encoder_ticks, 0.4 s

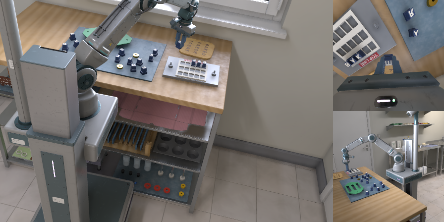R joints 40 45 12 72 -4 63 -1, 595 -323 99, 5 6 -100, 48 88 8, 20. Torso joints 499. Base. Camera -948 -418 971, 76 5 -65, 17 -98 11
2500,2558,2184,2872,2002,2762,2039,20,499,0,0,2048

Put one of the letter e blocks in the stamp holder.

2513,2555,2156,2879,2034,2757,2199,0,499,0,0,2048
